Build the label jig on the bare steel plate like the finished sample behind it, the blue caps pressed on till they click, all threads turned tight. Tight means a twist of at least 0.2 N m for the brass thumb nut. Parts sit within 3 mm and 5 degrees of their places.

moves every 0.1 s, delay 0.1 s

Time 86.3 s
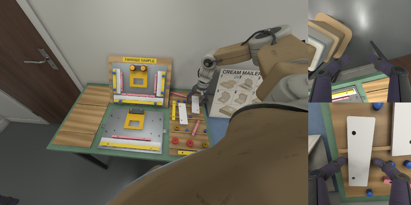C552 R566653369499600492402501520055t500464646i500536646e588546340 L398621245500600499406500535037t500527646i500473646e371528206 E464552

Rt500505500i500495500
Rt500505500
Rt500505500i500495500
Rt500505500i500501500
Rt500505500i500501500
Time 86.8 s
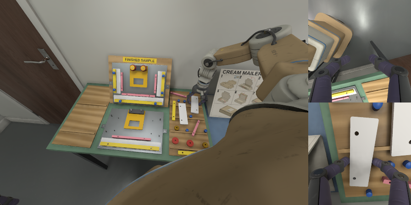C552 R566653369499600492402500520044t500473646i500534646e588546340 L398621245500600499406500535037t500527646i500473646e371528206 E464552

Rt500501500i500499500
Rt500502499i500492499
Rt500505498i500486498
Rt500507498i500484497
Rt500507498
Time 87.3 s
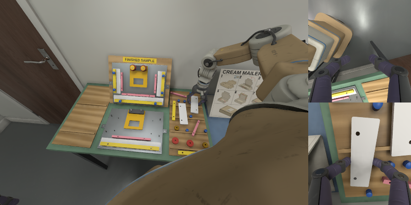C552 R566653369499600492402500520041t500475646i500533646e588546340 L398621245500600499406500535037t500527646i500473646e371528206 E464552

Rt500508498
hold
hold
R500491498
R499482497
R492473492
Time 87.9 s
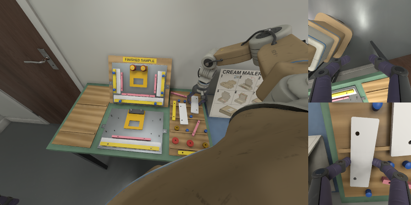C552 R566652369499600492402501520040t500475646i500532646e589545339 L398621245500600499406500535037t500527646i500473646e371528206 E464552

R483470483501500500500
R469478470501499500500
R458490459502498500500
R452497454502497500500e484501509
R451498455502497500500e473500514
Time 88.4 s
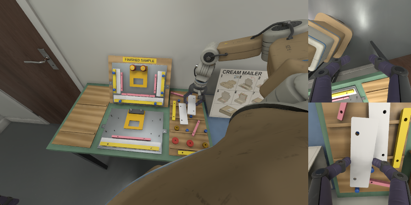C552 R552643356500600494402501518040t500475646i500532646e590542339 L398621245499600499406500535037t500527646i500473646e371528206 E464552

R448498457502496500500
R447499459502497500500
R443499463501497500500
R441499470502497501500
R443501476502497501500
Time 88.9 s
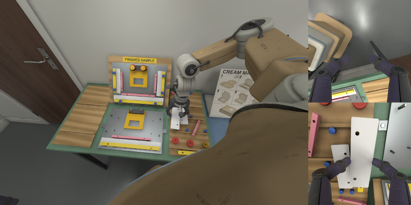C552 R524642336501600498401501512040t500475646i500532646e565545347 L398621245499600499406500535037t500527646i500473646e371528206 E464552

R451504481e443506501
R463507486
R478508492500499501500
R491506496
hold
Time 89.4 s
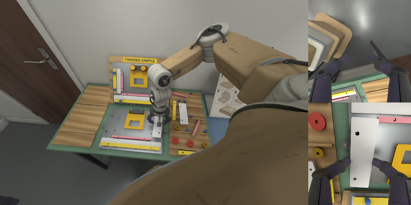C552 R505646329500600500400500509040t500475646i500532646e547548347 L398622245500600499406500535037t500527646i500473646e372528206 E464552

hold
hold
hold
hold
R501498500
R502497499
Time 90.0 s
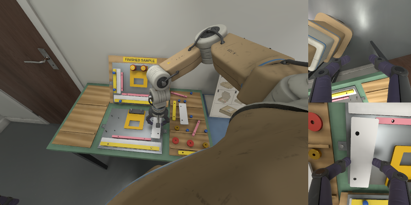C552 R505646329500600500400500509040t500475646i500532646e547548347 L398622245500600499406500535037t500527646i500473646e371528206 E464552

hold
hold
hold
R503501500499499499500
R505503500498498498500
R504504499498498498500
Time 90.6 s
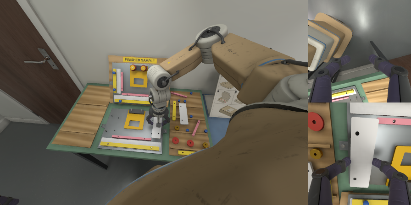C552 R506647329500600499400501508040t500475646i500532646e547548347 L398622245500600499406500535037t500527646i500473646e371528206 E464552

R502505499
R501505499
R501504499
R501505499
R501506500
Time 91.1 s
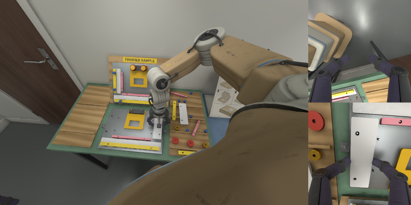C552 R506650329502600497400502507040t500475646i500532646e547551347 L398622245500600499406500535037t500527646i500473646e371528206 E464552

R501507500
R501506499
R501504499
hold
hold
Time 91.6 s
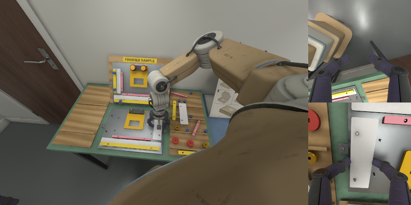C552 R506653329502600498400502507040t500475646i500532646e546553346 L398622245500600499406500535037t500527646i500473646e371528206 E464552

Rt500507498i500490498
R501498500t500502500i500497500
Rt500499500i500501500
R500497499t500497500i500503500
R500493499t500495500i500505500
R501488499t500490500i500505500
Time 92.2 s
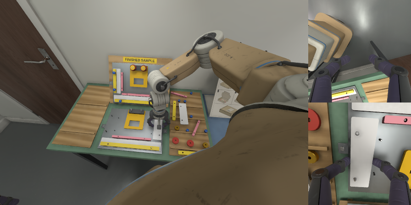C552 R506652329502600498400502506045t500473646i500534646e546552346 L398622245500600499406500535037t500527646i500473646e371528206 E464552

R501485499t500493500i500502500
R501486499i500499500
R501491500
hold
R501499499
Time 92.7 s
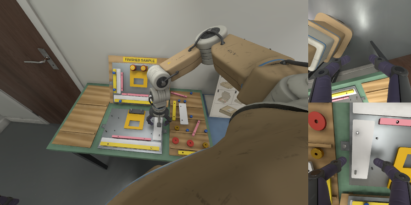C552 R506647329502600498400502507055t500465646i500536646e547549347 L398622245500600499406500535037t500527646i500473646e371528206 E464552

hold
hold
hold
R501490499t500512500i500488500
R502482501500499500500
R508479511500495501500t500512500i500488500
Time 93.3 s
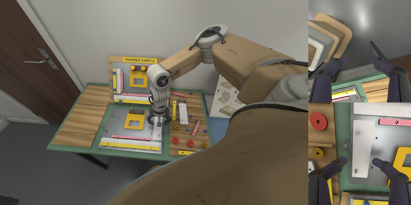C552 R506645329502600498400502506044t500470646i500531646e547548347 L398622245500600499406500535037t500527646i500473646e371528206 E464552

R516481524500489500500i500495500e519482503
R525487538500481500500t500504500i500495500e528483502
R531494548501473500500i500498499e532486500
R534499552501468500500t500508498i500489497
R535499553501463500500t500503499i500496499
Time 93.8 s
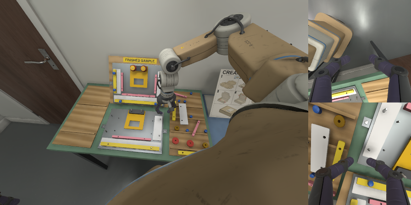C552 R517640346502600499403501476024t500480646i500521646e559541348 L398622245500600499406500535037t500527646i500473646e371529207 E464552

R534498551501462501500t500507498i500490498
R533498551501462501500t500496501i500503502
R533498551501463500500
R532499550501465500500
R529504544501471500500e494508502
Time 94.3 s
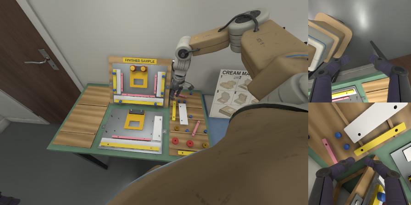C552 R534640373501600500438500422020t500481646i500518646e569539347 L398622245500600499406500535037t500527646i500473646e371529207 E464552

R524509536501479500500e491515500
R516512524501486500500e489517500
R509510514501491500500e489514500
R504506505
hold
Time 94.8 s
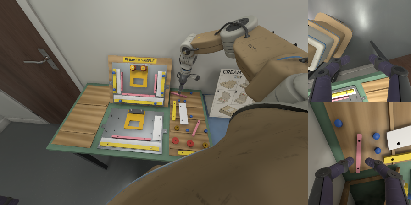C552 R543644388500600500463500407022t500480646i500519647e566543347 L398621245499600499406500535037t500527646i500473646e371528206 E464552

R500499499
hold
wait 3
R499498497
hold
hold
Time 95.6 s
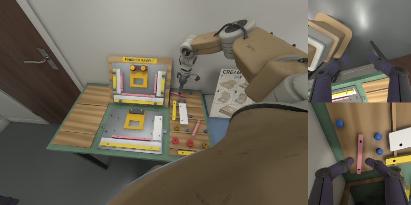C552 R543644388501600500463501407022t500480646i500519647e566544347 L398621245500600499406500535037t500527646i500473646e371528206 E464552

R500498498
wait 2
R500504498
R501510498500501501500
R501514499
R501514499
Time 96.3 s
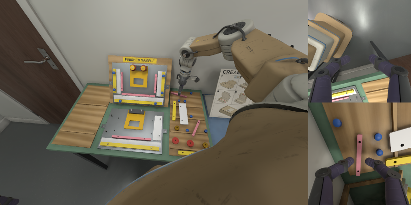C552 R543648388500600500463500407022t500480646i500519647e565547347 L398621245500600499406500535037t500527646i500473646e371528206 E464552

R501512499
R501510498
R500506498
hold
hold
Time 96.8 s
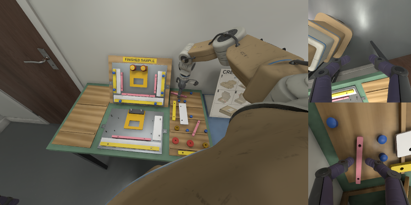C552 R543653388500600500463500407022t500480646i500519647e563550347 L398621245500600499406500535037t500527646i500473646e371528206 E464552

hold
Rt500505500i500495500
R501498498
Ri500495500
Rt500505500i500495500
Ri500495500
Rt500505500i500495500
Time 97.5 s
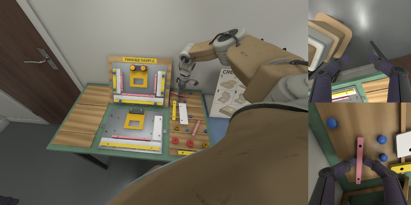C552 R543653388500600500463500407009t500487646i500513647e563550347 L398621245500600499406500535037t500527646i500473646e371528206 E464552

Rt500501499i500498499
Rt500504498i500494497
Rt500507497i500489495
R501497499t500509496i500487494
R501490499
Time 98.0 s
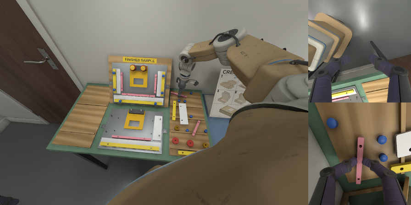C552 R543653387500600500463500407006t500488646i500511646e563550347 L398621245500600499406500535037t500527646i500473646e371528206 E464552

R501481497500499500500
R502474489500495500500t500508497
R504472478500490500500
R507479461500481500500
R508490447500473500500
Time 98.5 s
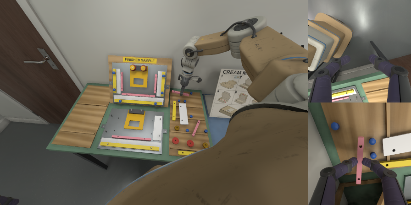C552 R545643382500600501472501404006t500489646i500511646e571543346 L398621245500600499406500535037t500527646i500473646e371528206 E464552

R503496439499466500500
R494498439499463500500
R483499446499462500500
R474499452499461500500
R465499460499461500500
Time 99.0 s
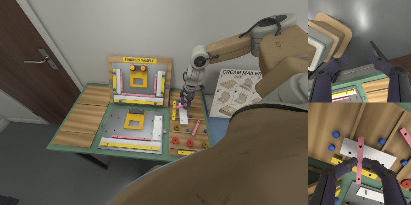C552 R542642354500600501533501406006t500489646i500511646e584540342 L398621245500600499406500535037t500527646i500473646e371528207 E464552

R458499466499461500500
R453498471500461500500
R449498474500461500500
R448499476500464500500
R446500476500465500500
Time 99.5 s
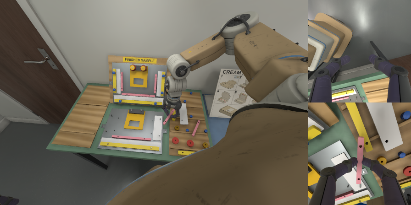C552 R519642339500600500586500449006t500489646i500511646e565541348 L398621245500600499406500535037t500527646i500473646e371528206 E464552

R450504478500470500500
R459509482500477500500
R472512487500485501500
R484511492500492501500e480506495
R494507496500496501500
